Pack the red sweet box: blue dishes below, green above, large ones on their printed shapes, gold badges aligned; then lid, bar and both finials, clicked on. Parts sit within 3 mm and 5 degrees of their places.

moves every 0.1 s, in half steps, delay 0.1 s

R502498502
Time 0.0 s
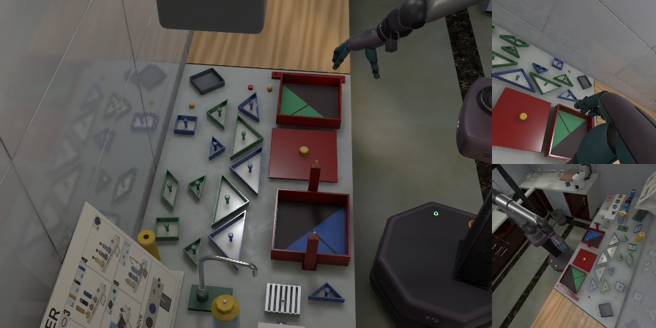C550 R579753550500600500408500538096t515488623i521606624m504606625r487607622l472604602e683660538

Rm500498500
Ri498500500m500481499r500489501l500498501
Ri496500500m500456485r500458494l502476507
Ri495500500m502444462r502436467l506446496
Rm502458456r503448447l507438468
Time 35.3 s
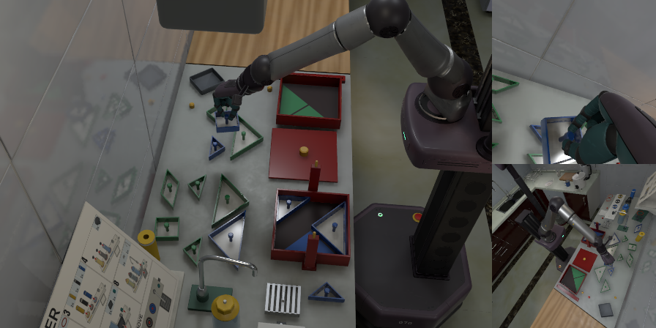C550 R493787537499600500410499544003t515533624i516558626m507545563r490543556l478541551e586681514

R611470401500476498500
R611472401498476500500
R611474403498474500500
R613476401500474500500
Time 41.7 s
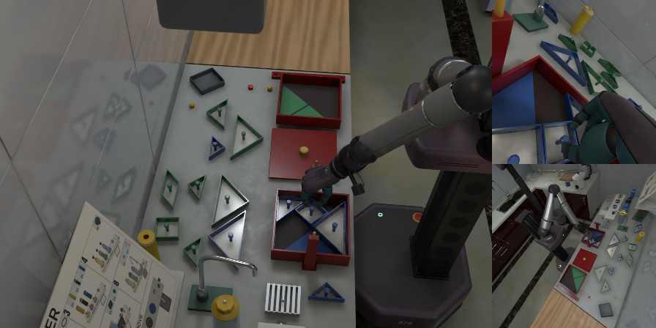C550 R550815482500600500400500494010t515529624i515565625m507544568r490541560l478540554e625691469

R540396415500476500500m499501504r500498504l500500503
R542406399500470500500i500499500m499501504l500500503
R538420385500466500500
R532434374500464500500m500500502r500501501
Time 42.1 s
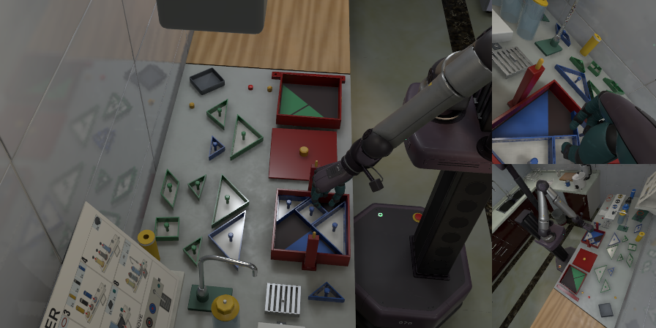C550 R556800467500600500402500480010t515529624i515565625m506544573r490539564l478539558e635677482

R525452365500462500500m500500502r500501501l501500501
R516470358500462500500r500501501
R503494356500462500500r500501501l500500501
R491518358500462500500
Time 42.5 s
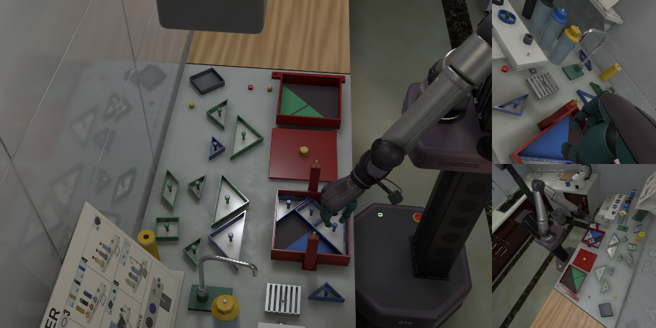C550 R559794443500600501409500459010t515529624i515565625m506544574r490540565l479539559e633675486

R483546369500464498500r500500501
R477572384498468498500
R479594410498474498500
R482608434498482500500
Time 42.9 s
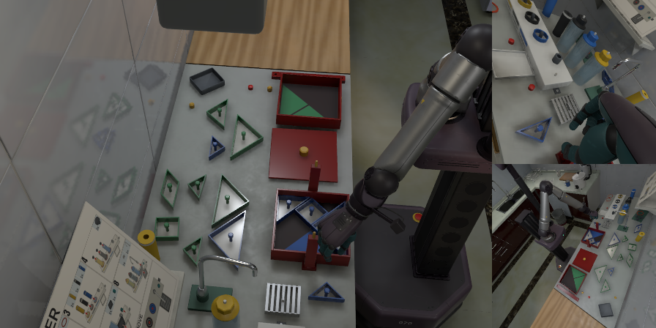C550 R555805424500600501417501444010t515529624i515565625m506544574r490540566l478539560e621683478

R488600461498488500500
R495580481
R497550494
hold
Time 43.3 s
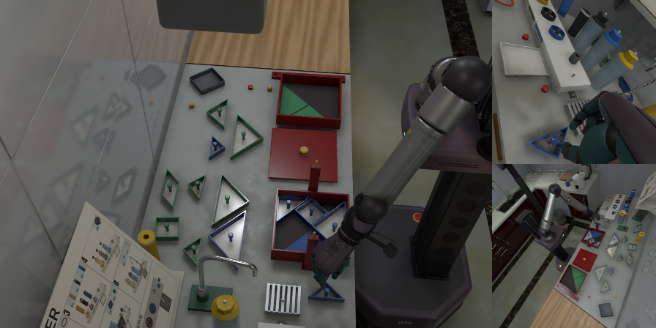C550 R554817421500600500420501441010t515529624i515565625m506544574r490540566l478539560e617694469

hold
R502502502
hold
hold
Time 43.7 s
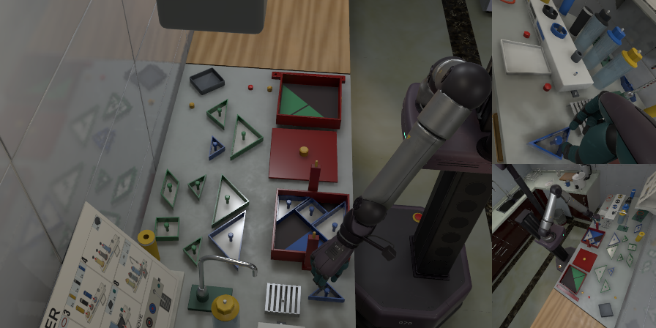C550 R554818421500600500420500441010t515529624i515565625m506544574r490540566l478539560e617695468

R502510502
R502522502
R502536502
R500546502e515546463
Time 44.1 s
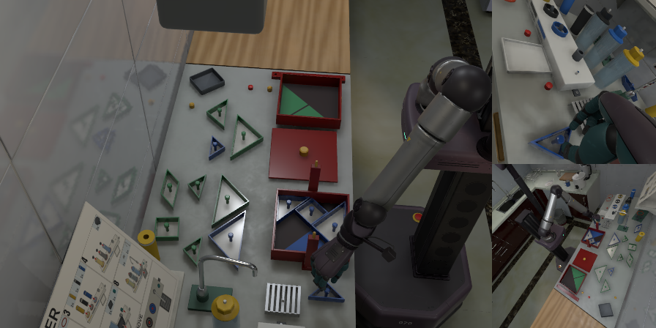C550 R554822420500600500419500441010t515529624i515565625m506544574r490540566l478539560e617697467

R500544502e515546465
R502538502t500505500i500495500e514540470
R502524502e507526481
Rt500505500i500495500e504516489
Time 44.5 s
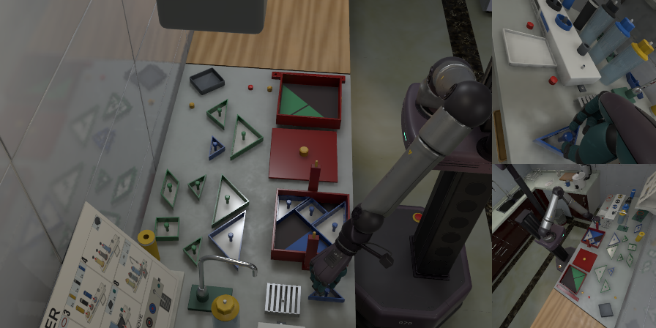C550 R554828421500600500419500441005t515533625i516561626m506544574r490540566l478539560e619703462

Rt500505500i500495500e501508496
R500502502t500503499i500497499
Rt501507498i501493498m500500497r500500498l501500498
Rt501508497i502492497r500500497
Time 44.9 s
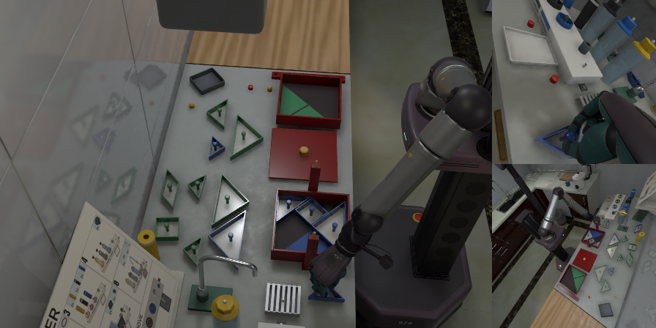C550 R554828421500600500419500441003t515533625i516560626m506544574r490540566l479539559e619704462

Rt501510497i502491497m500500497l501501497
R502500502m500500497r500500497
Rm500500497r500500497l501500497
Rm500500497r500500497l500500498
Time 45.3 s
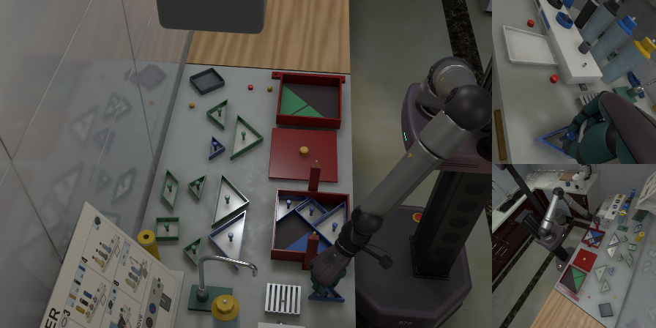C550 R554828421500600500419500441003t515534624i516559625m506544569r490540561l479540555e620704462

R502496502
R502484502m500500497r500500497l500500498
R502466502500502500500
R501436504
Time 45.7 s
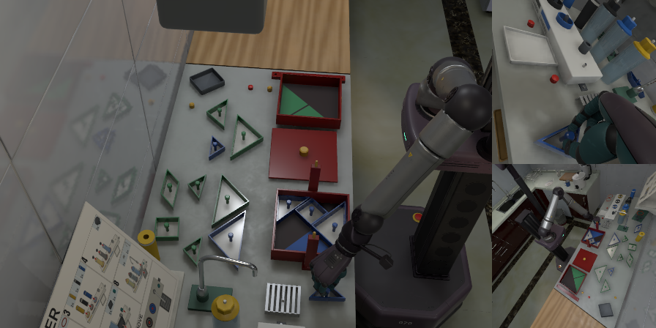C550 R554826421500600500419500441003t515534624i516559625m506544566r491540559l479540553e619702462

R499408508498506502500m500500497r499501498l500501498
R498384512498510500500
R497368521500514500500
R494358529500522500500m500501498r500502499l500501499
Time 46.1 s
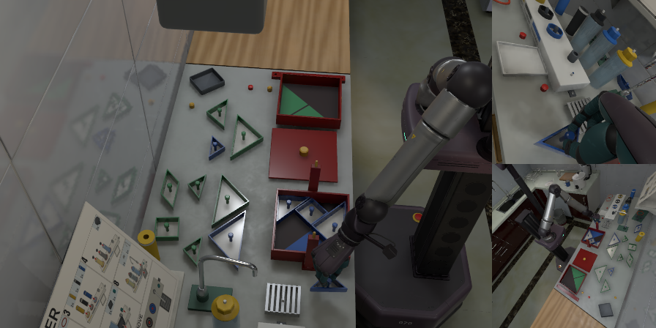C550 R554811422500600499417499445003t515534624i517559625m506544564r490541557l479541552e619690472

R493356537500530500500
R491364548500538500500
R490376554500546500500
R487396561500550500500
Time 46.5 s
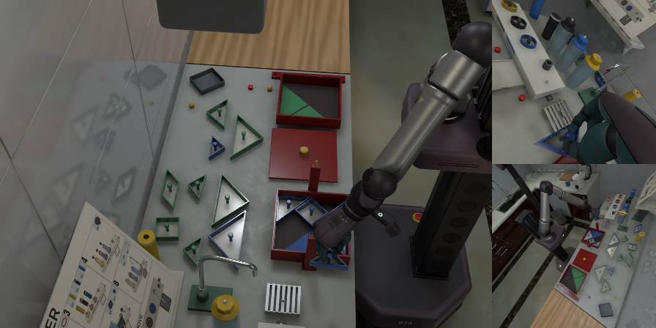C550 R552788429499600499407499464003t515534624i517559625m506545563r490542556l478541551e624677485

R487412561500552500500
R485432561500552500500
R485446561502552500500t503509498r500501499
R485460563502552500500
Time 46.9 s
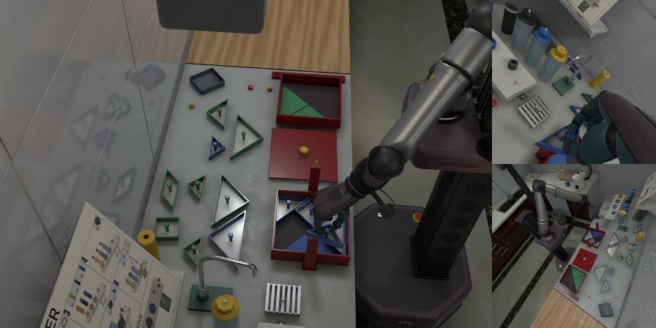C550 R549777439499600499400499491003t515534624i517559625m506545563r490543556l478541551e630672491

R485470563500554500500
R485480563500552500500
R485488563500552500500e514508484
R485498561500552500500
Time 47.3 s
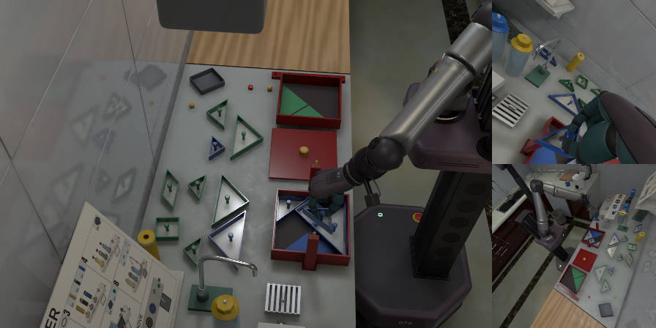C550 R547774448500600499402500519003t516534625i516559625m506545563r490543556l478541551e633672491

R485508561500552500500
R485518561500554500500
R485526563500554500500
R485536563500554500500
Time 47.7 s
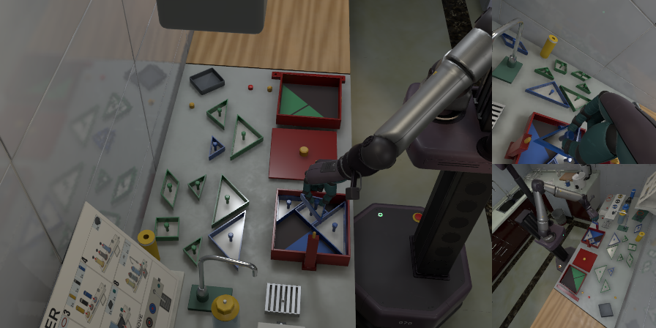C550 R544777457499600499411500546003t516534625i517559625m506545563r490543556l478541551e633674487

R485548563500552500500
R485566563502552500500
R485584561500550500500
R484604559500548500500
